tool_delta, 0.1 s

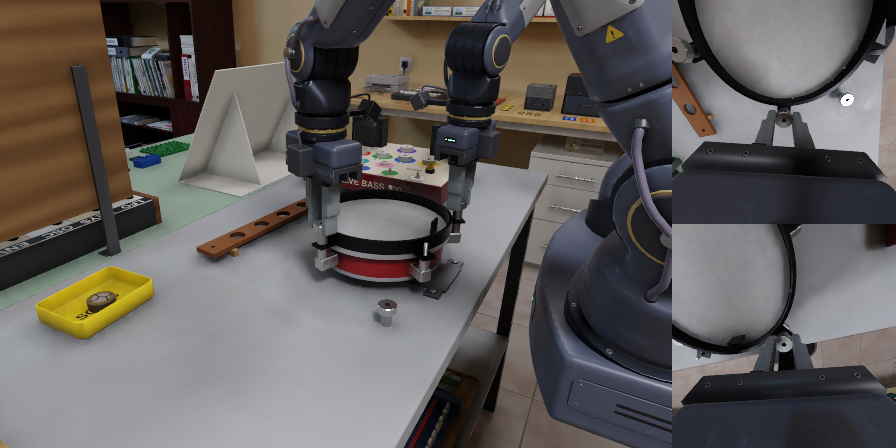R 197 265 700, 0 100 0, 62 0 79, 23. L -16 264 605, 0 100 0, 60 0 -80, 23. Base. Camera 369, 0 40 91, 100 -1 0

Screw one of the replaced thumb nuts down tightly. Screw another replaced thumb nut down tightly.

R500499500500500560491 L499500501500500560491 B500500500
